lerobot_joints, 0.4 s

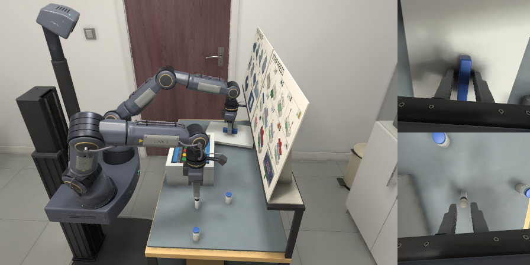R joints 16 26 28 86 -32 77 19, 492 -242 96, -1 0 -100, 1 -100 0, 23. L joints -9 51 -22 52 -3 78 -16, 627 255 46, 0 0 -100, -21 -98 0, 33. Torso joints 432. Base. Camera 559 -954 774, -7 85 -52, 100 7 -2
{"right_j1.pos": 15.7, "right_j2.pos": 26.4, "right_j3.pos": 27.6, "right_j4.pos": 86.0, "right_j5.pos": -32.4, "right_j6.pos": 76.6, "right_j7.pos": 18.7, "right_grip.pos": 21, "left_j1.pos": -9.2, "left_j2.pos": 51.1, "left_j3.pos": -21.8, "left_j4.pos": 51.5, "left_j5.pos": -3.2, "left_j6.pos": 77.6, "left_j7.pos": -15.9, "left_grip.pos": 30, "t1.pos": 431.8, "forward.pos": 0.0, "left.pos": 0.0, "turn_left.pos": 0.0}

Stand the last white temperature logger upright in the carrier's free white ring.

{"right_j1.pos": 16.4, "right_j2.pos": 27.4, "right_j3.pos": 26.8, "right_j4.pos": 88.8, "right_j5.pos": -33.3, "right_j6.pos": 72.5, "right_j7.pos": 19.4, "right_grip.pos": 26, "left_j1.pos": -9.2, "left_j2.pos": 51.1, "left_j3.pos": -21.8, "left_j4.pos": 51.5, "left_j5.pos": -3.2, "left_j6.pos": 77.6, "left_j7.pos": -15.9, "left_grip.pos": 30, "t1.pos": 431.8, "forward.pos": 0.0, "left.pos": -0.1, "turn_left.pos": 0.0}
